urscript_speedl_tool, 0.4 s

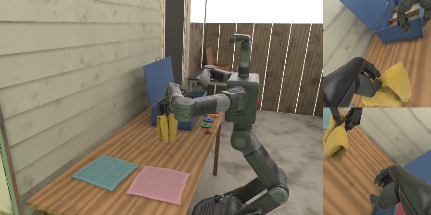R 179 566 1678, 0 100 0, -99 0 16, 29, tips 15 25 124, 21 69 125, 4 69 125, -13 70 122, -28 72 109. L 35 546 1499, -1 100 0, 40 0 -92, 2, tips 15 -41 122, 21 -58 125, 4 -58 124, -13 -55 122, -28 -56 110. Base. Camera 1572, 0 31 95, 100 -1 0

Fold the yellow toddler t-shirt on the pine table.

speedl(in_tool([-0.031, 0.033, -0.004, 0.01, 0.00, -0.16]), a=5) # right
rq_move(177) # right
set_thumb([0.000, 0.000, 0.000]) # right
set_index([0.000, 0.000, 0.000]) # right
set_middle([0.000, 0.000, 0.000]) # right
set_ring([0.000, 0.000, 0.000]) # right
set_little([0.000, 0.000, 0.000]) # right
speedl(in_tool([0.055, -0.002, 0.009, 0.00, 0.00, -0.41]), a=5) # left
rq_move(255) # left
set_thumb([0.000, 0.000, 0.000]) # left
set_index([0.000, 0.000, 0.000]) # left
set_middle([0.000, 0.000, 0.000]) # left
set_ring([0.000, 0.000, 0.000]) # left
set_little([0.000, 0.000, 0.000]) # left
set_base([0.000, 0.000, 0.000])
